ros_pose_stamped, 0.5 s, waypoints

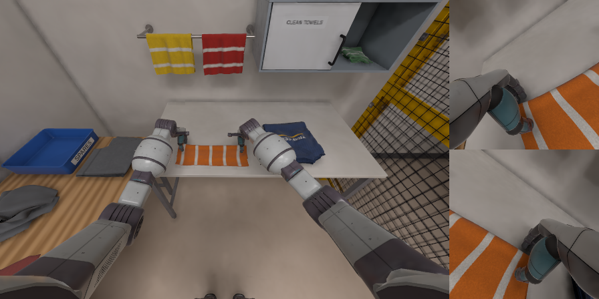R 813 -105 22, -6 0 -100, 100 -1 -6, 54, tips 21 21 153, 30 95 154, 6 95 154. L 824 264 23, -6 0 -100, -100 1 6, 54, tips 21 -21 153, 30 -95 155, 6 -95 154. Base. Head 0 48. Camera 114 0 761, 67 0 -74, 0 -100 0
right_pose: {position: {x: 0.8128, y: -0.1052, z: 0.0222}, orientation: {x: -0.711, y: -0.702, z: 0.022, w: 0.020}}
right_gripper: {position: 0.0539}
right_thumb: {thumb_x: 0.0209, thumb_y: 0.0207, thumb_z: 0.1535}
right_index: {index_x: 0.0299, index_y: 0.0947, index_z: 0.1542}
right_middle: {middle_x: 0.0057, middle_y: 0.0953, middle_z: 0.1539}
left_pose: {position: {x: 0.8237, y: 0.2643, z: 0.0225}, orientation: {x: 0.705, y: -0.709, z: -0.021, w: 0.022}}
left_gripper: {position: 0.0543}
left_thumb: {thumb_x: 0.0214, thumb_y: -0.0205, thumb_z: 0.1531}
left_index: {index_x: 0.0297, index_y: -0.0952, index_z: 0.1545}
left_middle: {middle_x: 0.0058, middle_y: -0.0952, middle_z: 0.1542}
base: {forward: 0.0000, left: 0.0000, turn_left: 0.000}
head: {pan: -0.001, tilt: 0.836}

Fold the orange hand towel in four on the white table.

right_pose: {position: {x: 0.8170, y: -0.1060, z: 0.0197}, orientation: {x: -0.711, y: -0.702, z: 0.023, w: 0.019}}
right_gripper: {position: 0.0382}
right_thumb: {thumb_x: 0.0217, thumb_y: 0.0294, thumb_z: 0.1536}
right_index: {index_x: 0.0298, index_y: 0.0861, index_z: 0.1550}
right_middle: {middle_x: 0.0057, middle_y: 0.0870, middle_z: 0.1548}
left_pose: {position: {x: 0.8277, y: 0.2642, z: 0.0194}, orientation: {x: 0.705, y: -0.709, z: -0.022, w: 0.023}}
left_gripper: {position: 0.0414}
left_thumb: {thumb_x: 0.0213, thumb_y: -0.0274, thumb_z: 0.1531}
left_index: {index_x: 0.0297, index_y: -0.0885, index_z: 0.1545}
left_middle: {middle_x: 0.0059, middle_y: -0.0874, middle_z: 0.1542}
